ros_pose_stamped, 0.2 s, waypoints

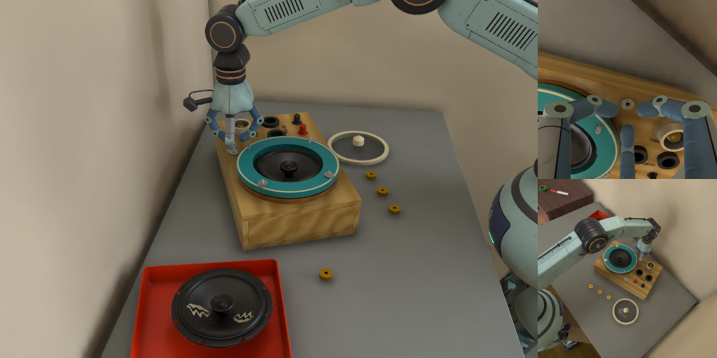R 657 32 115, 0 0 -100, 25 -97 0, 28, tips 0 -22 132, 19 11 132, -19 11 132. Base. Camera 318 918 688, 23 -78 -58, -96 -28 1
pose: {position: {x: 0.6573, y: 0.0318, z: 0.1153}, orientation: {x: -0.992, y: -0.126, z: 0.001, w: 0.001}}
gripper: {position: 0.0275}
thumb: {thumb_x: 0.0000, thumb_y: -0.0219, thumb_z: 0.1323}
index: {index_x: 0.0187, index_y: 0.0107, index_z: 0.1321}
middle: {middle_x: -0.0188, middle_y: 0.0111, middle_z: 0.1320}
base: {forward: 0.0000, left: 0.0000, turn_left: 0.000}

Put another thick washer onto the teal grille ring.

pose: {position: {x: 0.6573, y: 0.0308, z: 0.0967}, orientation: {x: -0.992, y: -0.126, z: 0.000, w: 0.001}}
gripper: {position: 0.0276}
thumb: {thumb_x: 0.0000, thumb_y: -0.0225, thumb_z: 0.1323}
index: {index_x: 0.0187, index_y: 0.0108, index_z: 0.1320}
middle: {middle_x: -0.0189, middle_y: 0.0112, middle_z: 0.1319}
base: {forward: 0.0000, left: -0.0001, turn_left: 0.000}
